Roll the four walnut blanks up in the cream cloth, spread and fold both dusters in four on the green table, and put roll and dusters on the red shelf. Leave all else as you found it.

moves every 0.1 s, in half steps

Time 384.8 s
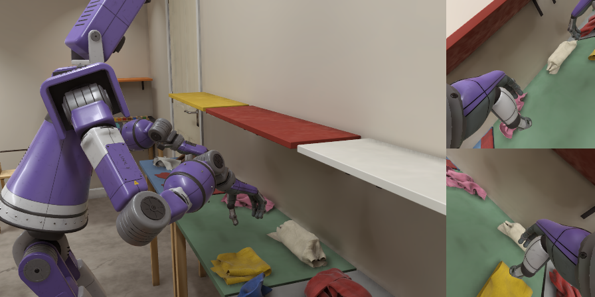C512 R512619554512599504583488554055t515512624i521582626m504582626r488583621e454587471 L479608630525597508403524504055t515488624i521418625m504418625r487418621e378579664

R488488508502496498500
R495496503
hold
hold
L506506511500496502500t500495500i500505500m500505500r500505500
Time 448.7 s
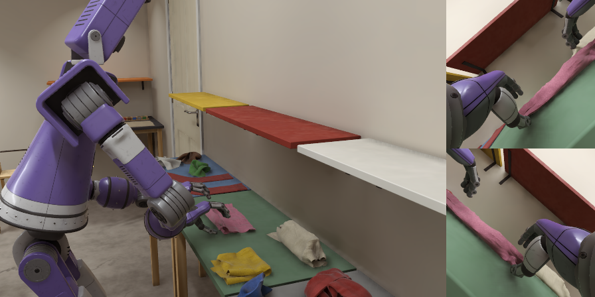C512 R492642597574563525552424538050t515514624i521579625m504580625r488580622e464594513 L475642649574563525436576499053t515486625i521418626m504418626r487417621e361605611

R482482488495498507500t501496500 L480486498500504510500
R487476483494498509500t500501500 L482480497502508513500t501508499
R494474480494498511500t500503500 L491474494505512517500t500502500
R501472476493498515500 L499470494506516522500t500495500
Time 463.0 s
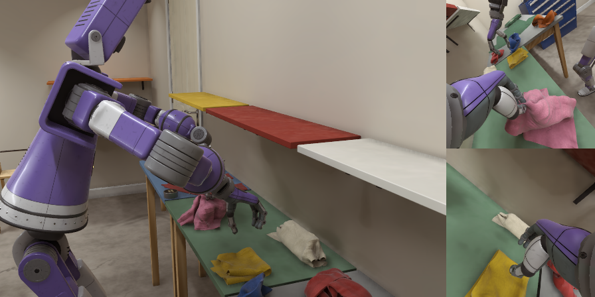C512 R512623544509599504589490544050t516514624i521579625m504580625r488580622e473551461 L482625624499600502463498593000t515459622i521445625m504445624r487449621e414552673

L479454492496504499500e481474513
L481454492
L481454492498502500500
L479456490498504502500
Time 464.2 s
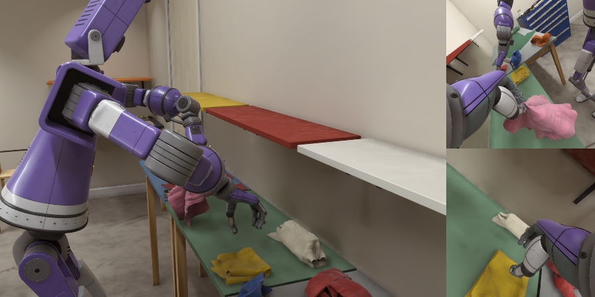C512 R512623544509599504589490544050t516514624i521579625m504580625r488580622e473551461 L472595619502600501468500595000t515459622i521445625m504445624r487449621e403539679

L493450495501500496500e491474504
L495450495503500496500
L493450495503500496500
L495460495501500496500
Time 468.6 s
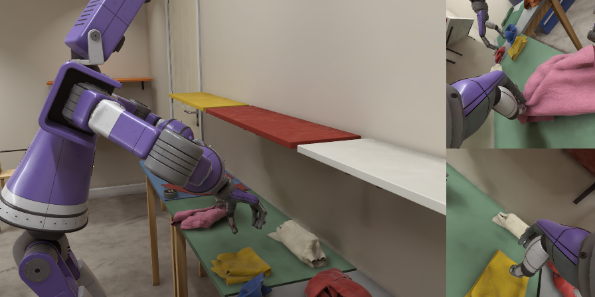C512 R512623544509599504589490544050t516514624i521579625m504580625r488580622e473551461 L495637628531595510469500595000t515459622i521445625m504445624r487449621e413558671

L546510517
L546510517500500498500e532512482
L546510517e534510480
L548508517
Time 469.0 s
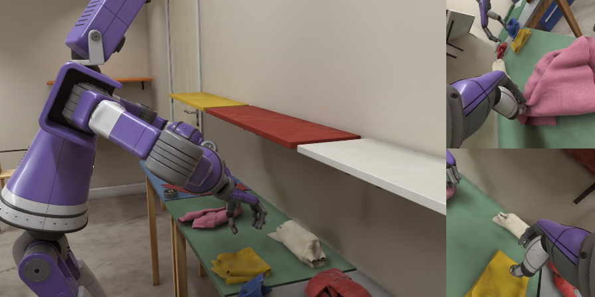C512 R512623544509599504589490544050t516514624i521579625m504580625r488580622e473551461 L504639632532594510469500595000t515459622i521445625m504445624r487449621e420561667

L548508517
L548510517
L548508517
L546508515
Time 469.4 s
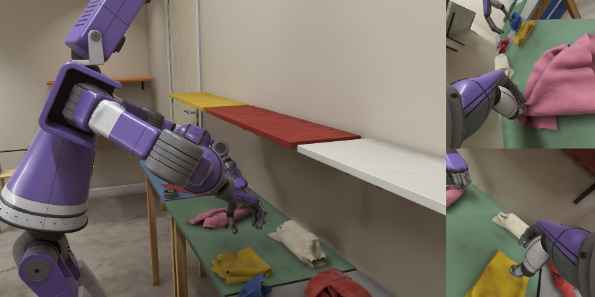C512 R512623544509599504589490544050t516514624i521579625m504580625r488580622e473551461 L515640636532594510469500595000t515459622i521445625m504445624r487449621e428564660

L537506511
L527504509
L515502507
hold
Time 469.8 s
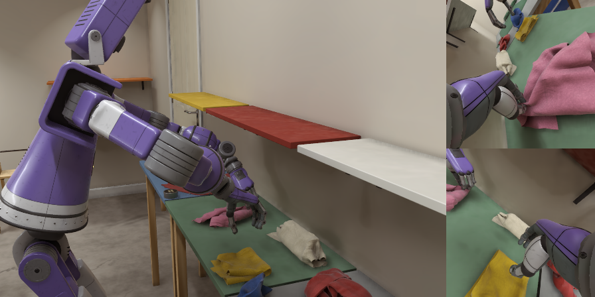C512 R512623544509599504589490544050t516514624i521579625m504580625r488580622e473551461 L520641637532594510469500595000t515459622i521445625m504445624r487449621e433566655

L500500500
hold
R500500502t499498500i500503500m500503500r500503500
R491500515498494500500
R482500529498488502500
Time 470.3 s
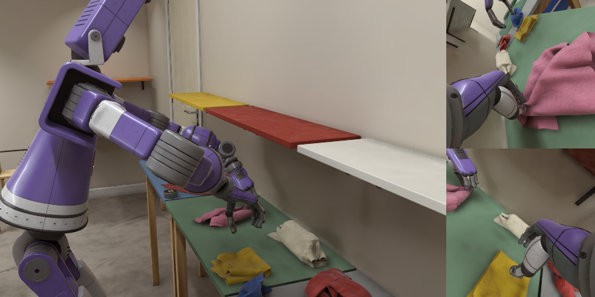C512 R511623546509600504588490547054t515512624i521581625m504582625r488582622e473552462 L520641637532594510469500595000t515459622i521445625m504445624r487449621e433566655

R473498548498480502500
R466496563498474502500
R462496570498472502500
R460498570497472504500e530506546
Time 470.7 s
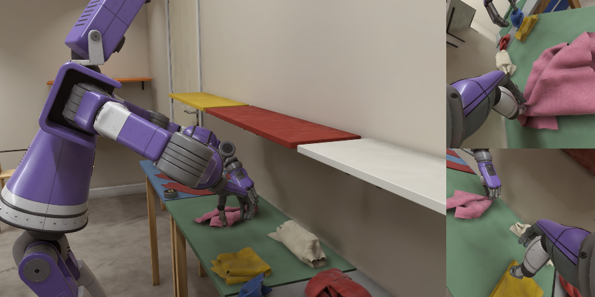C512 R503623559507600503578492562055t515512624i521582625m504582625r488582622e478554468 L520641637532594510469500595000t515459622i521445625m504445624r487449621e433566655

R461498568497472504500e532502549
R462498570498472502500e529504552
R462500570498472502500
R464500571498472502500
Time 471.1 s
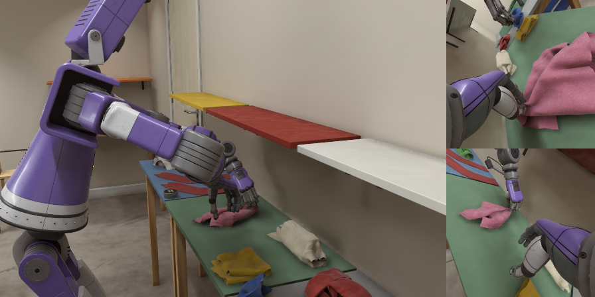C512 R495622574505600502564495577055t515512624i521582625m504582625r488582622e484555479 L520641637532594511469500595000t515459622i521445625m504445624r487449621e433566655

R462504570497472504500
R464506573498472502500
R466508571500474502500e520502565
R467510569500476502500e518500566
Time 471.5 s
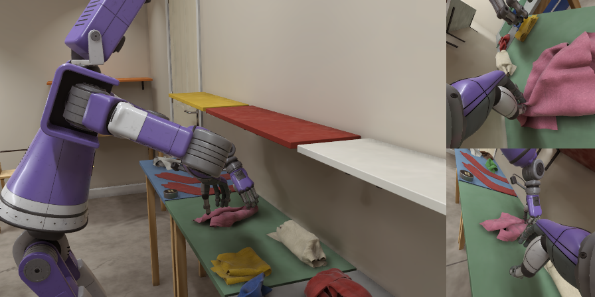C512 R488624589503600502548497588055t515512624i521582625m504582625r488582622e488557493 L520641637532594510469500595000t515459622i521445625m504445624r487449621e433566655

R466510571499474504500
R466512571499474504500
R466512571500474502500
R466512571500474502500
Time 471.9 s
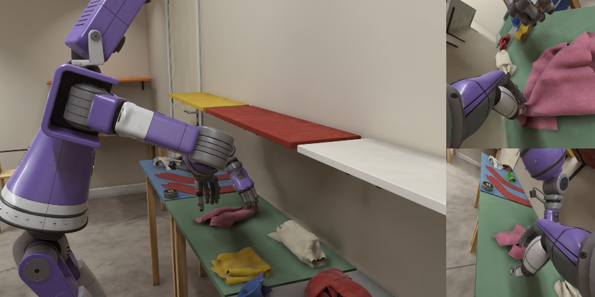C512 R481626602501600501532499595055t515512624i521582625m504582625r488582622e490557508 L520641637532594511469500595000t515459622i521445625m504445624r487449621e433566655

R469514569500476502500e500496573
R469520567500476502500
R474532562500478502500
R479540555500480500500
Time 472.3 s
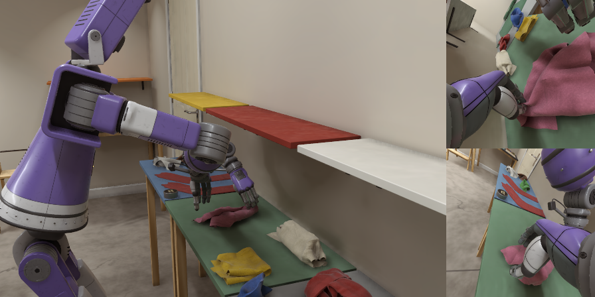C512 R474632618499600500513500599055t515512624i521582625m504582625r488582622e489557523 L520641637532594510469500595000t515459622i521445625m504445624r487449621e433566655

R484538542500484500500
R488530530502490500500
R495518515
R499506504500498500500
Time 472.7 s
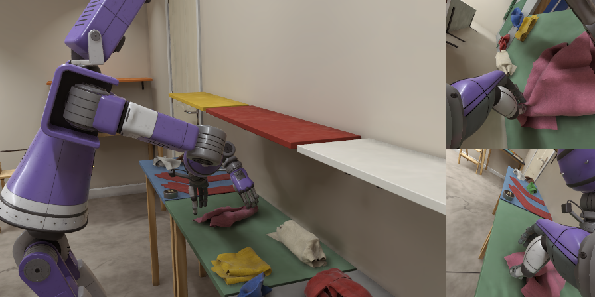C512 R472637623499600500506500600055t515512624i521582625m504582625r488582622e486560531 L520641637532594510469500595000t515459622i521445625m504445624r487449621e433566655

hold
hold
R500504500
R500510500
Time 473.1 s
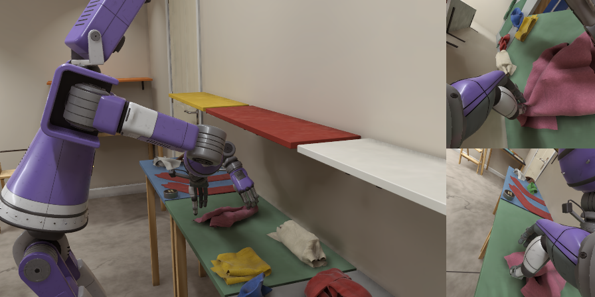C512 R472638623499600500506500600055t515512624i521582625m504582625r488582622e486560531 L520641637532594510469500595000t515459622i521445625m504445624r487449621e433566655

R500518500
R502522498
R502524498
R502526498
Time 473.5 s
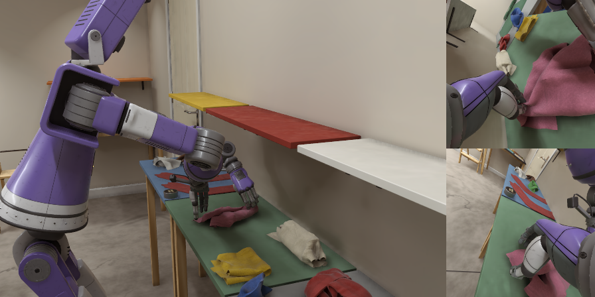C512 R473643623499600500506500600055t515512624i521582625m504582625r488582622e485563532 L520641637532594510469500595000t515459622i521445625m504445624r487449621e433566655

R502524500
R502524500e495508507
R502520500e495506505
R502514500e495506503
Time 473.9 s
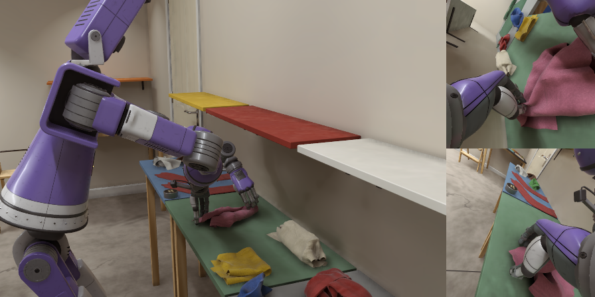C512 R473647623499600500506500600055t515512624i521582625m504582625r488582622e484565533 L520641637532594510469500595000t515459622i521445625m504445624r487449621e433566655

Re498504502
R500502500
hold
hold
Rt500506500i500494500m500494500r500494500
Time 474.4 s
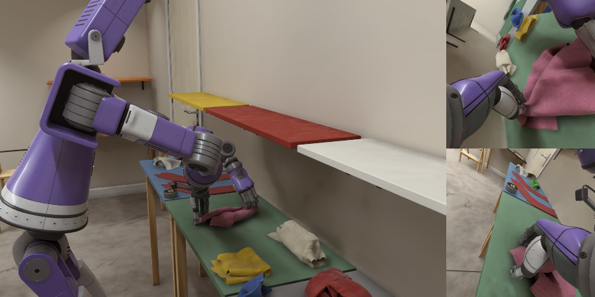C512 R473648623499600500506500600055t515512624i521582625m504582625r488582622e484565533 L520641637532594510469500595000t515459622i521445625m504445624r487449621e433566655

Rt500512500i500489500m500489500r500489500
Rt500512500i500488500m500488500r500488500
R500500500502500498500t500511500i500488500m500488500r500488500
Rt500508500i500495500m500495500r500495500
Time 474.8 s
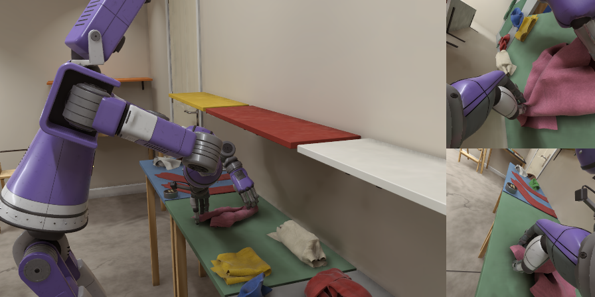C512 R473648623499600501506499600030t515524624i521569625m504569625r488569622e483566533 L520641637532594510469500595000t515459622i521445625m504445624r487449621e433566655

Rt500502500i500495500m500495500r500495500
Rt500503500
Rt500502499i500497499r500493500
Rt501508498i500495499m500497499r500494500
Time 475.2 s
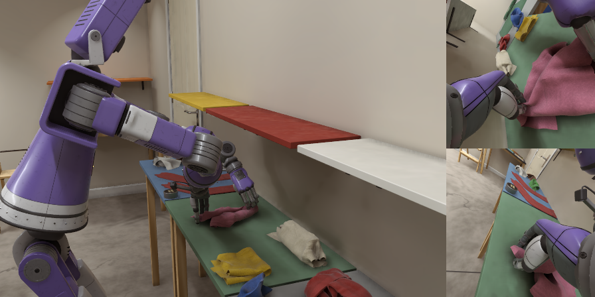C512 R473648623500600501506499600019t515529624i521563625m504565625r488562622e483566533 L520641637532594510469500595000t515459622i521445625m504445624r487449621e433566655

R500500500502500500500t501510498i500493499m500496499r500495500
Rt501508498
Rr500498500
R500500502t500500501m500499500r500497500
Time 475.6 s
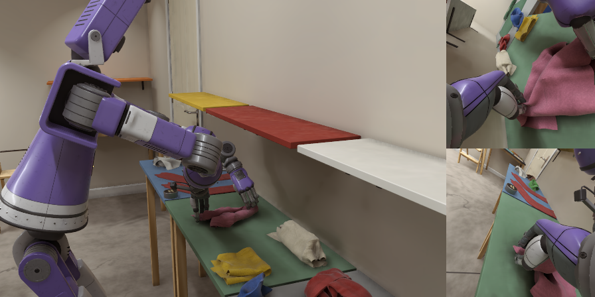C512 R473648623500600502506498600006t516538622i521557624m504561624r488558622e483566532 L520641637532594510469500595000t515459622i521445625m504445624r487449621e433566655

Rt499497501i500501500
Rt499496501
Rt499497501i500501501r500498500
Rt500498501i500501501m500500501
hold
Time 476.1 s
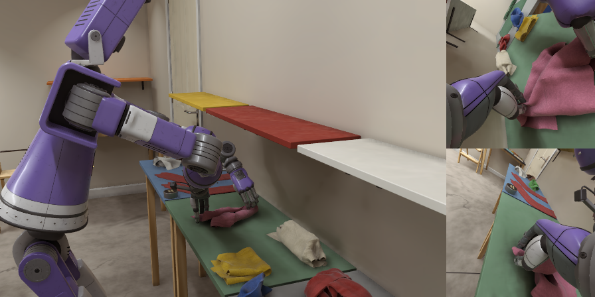C512 R473648623500600502506498600011t515534624i521559625m504561625r488555622e483566532 L520641637532594510469500595000t515459622i521445625m504445624r487449621e433566655

Rt501505499i500497499m500498500
Rt501508498i500495498m500496499r500499500
hold
Ri500497499
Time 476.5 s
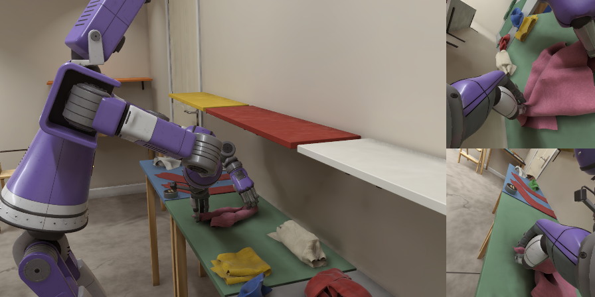C512 R473648623500600502506498600001t516540622i521555624m504557624r488554621e483566532 L520641637532594510469500595000t515459622i521445625m504445624r487449621e433566655

Rt500503499r500499499
hold
Rt500504499m501499500r500499500
hold
Ri499497500
Rm500499500r500499500
Rm500498499
Rt500504499i500496499r500499500
Rr500499500
hold
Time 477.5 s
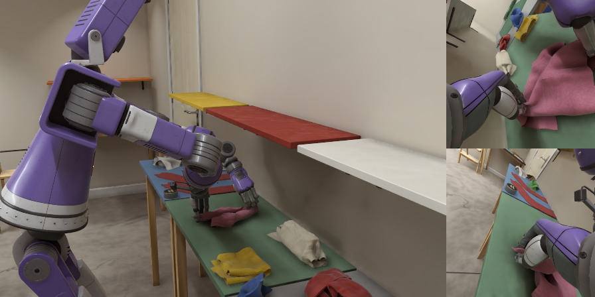C512 R473648623500600502506498600001t516540623i521555625m504556624r488552622e483566532 L520641637532594510469500595000t515459622i521445625m504445624r487449621e433566655

Rt500505499m500498500r500499500
R500496498
R503492496500502500500i500495499 Lt501495499
R503484494500504500500t500506498m500498499r500499500 L500500498
R503480493500504500500i500494498m500497499r500498500
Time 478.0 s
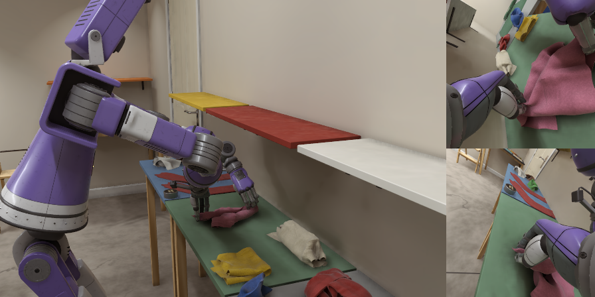C512 R473647623500600502507498600000t516540623i521555625m504555625r488551622e484566531 L520641637532594510469500595000t515459623i521445625m504445624r487449621e433566655

R504478491500504500500 L500498498r500501500
R504480489500506500500 L500498498
R507480483500506500500 L501498496500498500500
R508480479500508500500i499495498 L501500494
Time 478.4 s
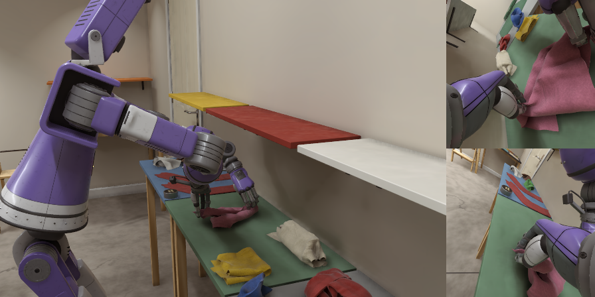C512 R474642620500600502511498599000t515540623i522554625m504554625r487550622e486564527 L520641637532594511468500595000t515459623i521445625m504445624r487450621e433566655

R510480478500510500500 L501500494500498500500
R511482476500512500500 L503500493
R511482472500512500500e508492469 L503498493498498498500
R512484470500512502500 L501498492498496498500
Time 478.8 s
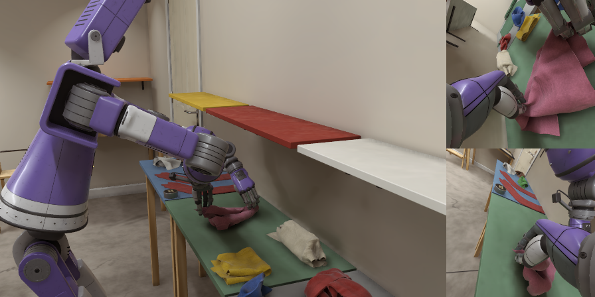C512 R476638615500600502518498598000t515540623i521554625m504554625r487550622e487564521 L520641635532594511467500594000t515459623i521445625m504445624r487450621e433566655

R514484470498514500500 L500500492
R514488470498516500500 L501502492500498500500
R514490468500516500500 L504502491
R514492468500516500500 L502502490498498500500
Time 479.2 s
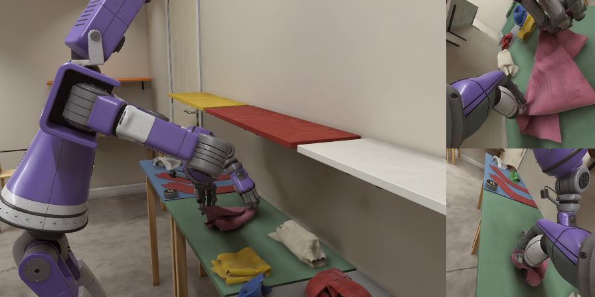C512 R479635609500600502529498596000t515540623i521554625m504554625r487550622e488564513 L521641634532594511465501594000t515459623i521445625m504445624r487450621e433566655

R514494468500516500500 L502502490
R514496468500518500500 L502502490500496500500
R516496468500518500500 L502502488500496500500
R516496468500518500500 L503502486e504494499
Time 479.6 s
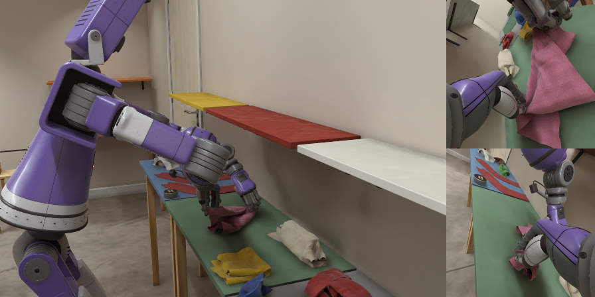C512 R483633601500600502542498591000t514540623i521554625m504554625r487550622e487565506 L521641631532594511463502593000t515459623i521445625m504445624r487450621e433566655

R513498474500514500500 L502502490
R510498481500510500500 L503500494498498500500
R506500491498506500500 L501502496
hold
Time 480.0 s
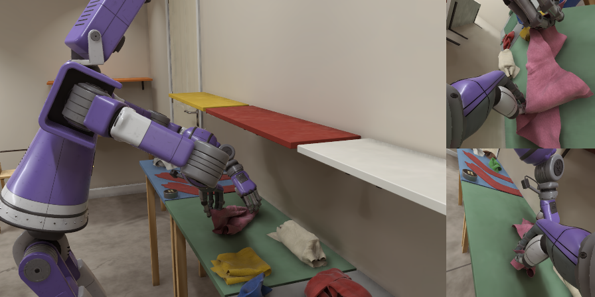C512 R485633597501600502549498587000t514540623i521554625m504554625r487551622e486566503 L522642630532594511462502592000t515459623i521445625m504445624r487450621e434566654

L500500500
hold
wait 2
Li500505499r500499500
Lt500505501i500496501m500493502r499490502
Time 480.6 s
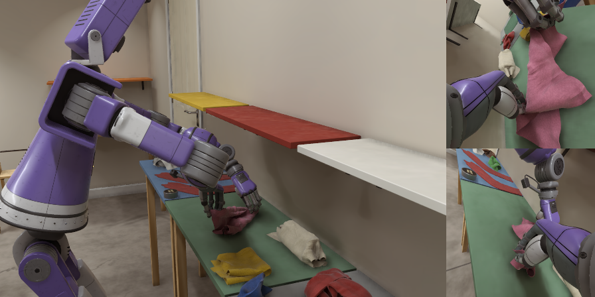C512 R485633597501600501549498587000t514540623i521554625m504554625r487551623e486566503 L522642629532594511462503592000t515459623i521445625m504445625r487449621e434566654

Lt500522502i500481502m500479502r500479502
Lt499534501i500469500m500469500r499469501
Lt499529500m500476499r501477499
Lt500517499i500484498m500486499
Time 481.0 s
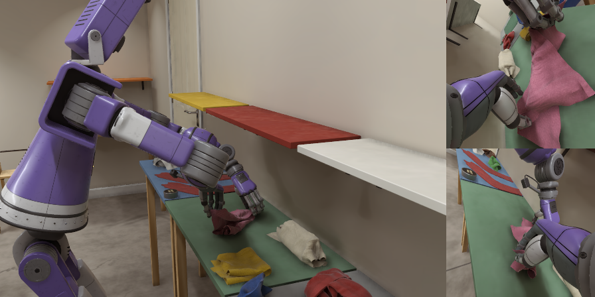C512 R485633597501600501549498587000t514540623i521554625m504554625r487550622e486566503 L522642629532594511462503592061t515491624i521415626m504415625r487419623e434566654

Lr501491498
Li500498500
hold
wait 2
L500498500
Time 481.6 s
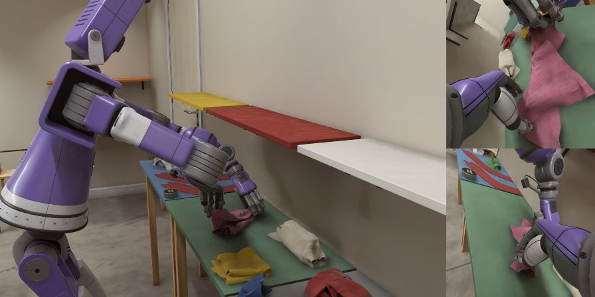C512 R485633597501600501549498587000t514540623i521554625m504554625r487550622e486566503 L522642629532594511462503592068t515495624i521412625m504412625r488411621e434566654

hold
L500498500
L500498500
L500496500
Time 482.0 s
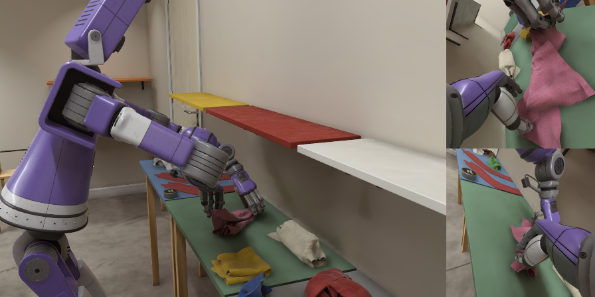C512 R485633597501600501549498587000t514540623i521554625m504554625r487550622e486566503 L522641629532594511462503592068t515495624i521412625m504412625r488411621e433565655

L500494502500498502500
L497488504497494504500
L495480507495490505500
L494476511493482507500
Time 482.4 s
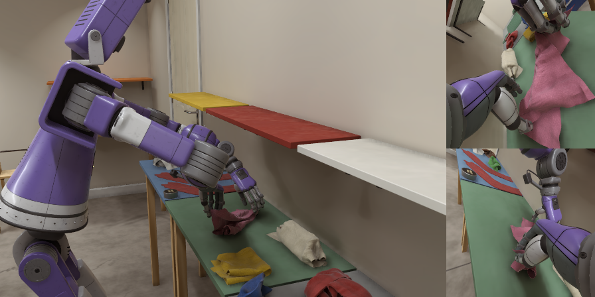C512 R485633597501600501549498587000t514540623i521554625m504554625r487550622e486566503 L521638630529595510457504590068t515495624i521412625m504412625r488411621e433564656

R500500500502502500500 L492478511490476508500
R498502498502506500500e500500500 L491486515490470508500
R498504498500508500500 L493490515489466506500
R500504500500508500500 L493494517491464504500
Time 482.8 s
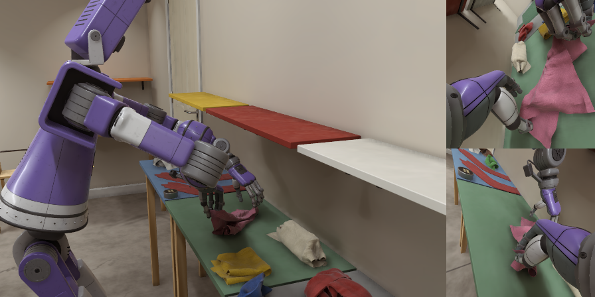C512 R485633597501600502552498585000t514540623i521554625m504554625r487550622e486566503 L519635633523597509440507580068t515495624i521412625m504412625r488411621e430560661

R500504500500508500500 L493498517491464504500e490474519
R500504498500508500500 L493496517491464506500
R498504498500508500500 L492498519491464506500
R498504498500508500500 L493498517491464504500
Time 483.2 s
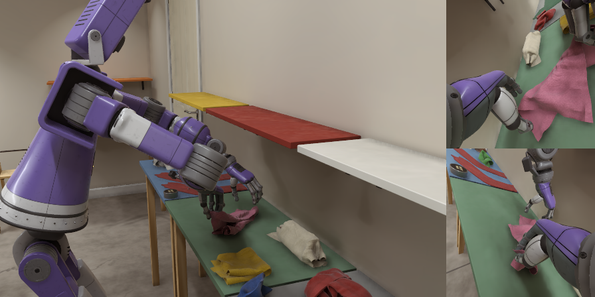C512 R485634596501600502558498582000t514540623i521554625m504554625r487550622e485567503 L517635637516598507419509558068t515495624i521412625m504412625r488411621e428555664

R498504500500508500500 L491498515491462506500
R500504500500508500500 L491498515491464506500
R500504498500508500500 L493500513491464506500
R500504498500508500500 L494502511493462505500
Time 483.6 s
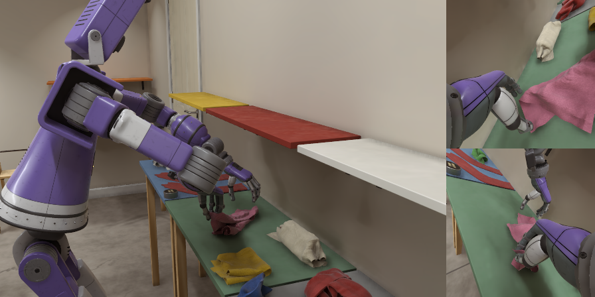C512 R485635596501600502562498578000t514540623i521554625m504554625r487550622e484569504 L515635640510599505407508535068t515495624i521412625m504412625r488411621e427551666

R500502498498506500500 L496504509493462505500
R500502500500504500500 L498506510495462505500
R500504500500504500500 L499506508495462505500
R500504498500506500500 L499508506495460503500
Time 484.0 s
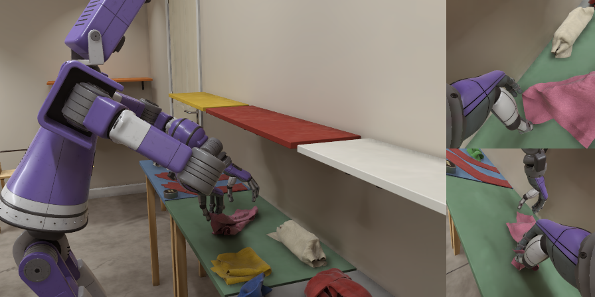C512 R485636596501600502565498576000t514540623i521554625m504554625r487550622e484570504 L514636642506600503400505507068t515495624i521412625m504412625r488411621e424556666

R498502498 L499508504497462504500e500520492
R498502498500504500500 L498510502497464504500e504516491
L499510504497462504500
R500502498500504500500 L497512504497462506500
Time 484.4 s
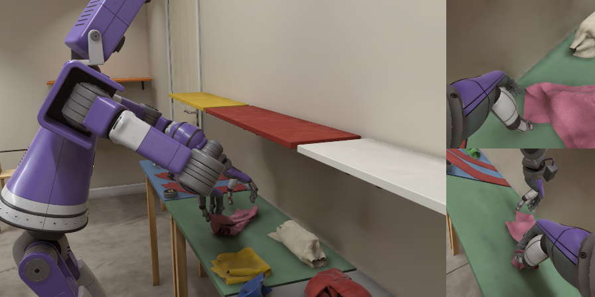C512 R485636596501600502567498574000t514540623i521554625m504554625r487550622e483571504 L514638642502600502402503479068t515495624i521412625m504412625r488411621e424561664

R500502498 L499508504497464504500
R500504498500502500500 L499508504497470504500
R500502498500502500500 L500506502498478502500
L500504500500488502500
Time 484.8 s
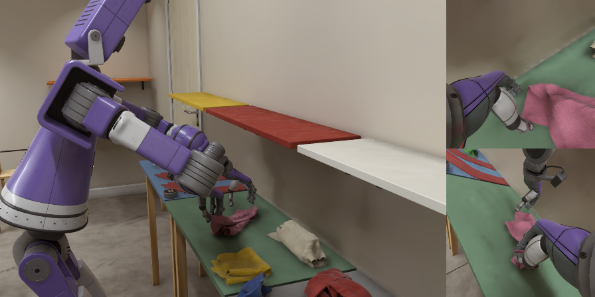C512 R485637595501600502569498573000t514540623i521554625m504554625r487550622e483572504 L514640643500600500408500460068t515495624i521412625m504412625r488411621e426564662

hold
hold
hold
L500506500
L500512500500498500500
